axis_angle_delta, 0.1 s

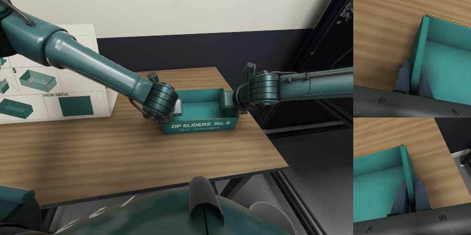R 529 -111 838, 64 15 -75, 21 -98 -1, 11. L 467 110 823, 61 15 -78, 25 -97 1, 10. Base. Head 8 46. Camera 107 11 1177, 69 10 -71, 14 -99 0

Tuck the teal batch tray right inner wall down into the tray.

right position: 0.0 0.0 -1.9; rotation: -0.58 0.41 -0.70 0.9; gripper: 0.8
left position: 0.0 0.2 -0.7; rotation: 0.50 -0.85 0.17 1.3; gripper: 0.8
base: 0.0 0.0 0.0
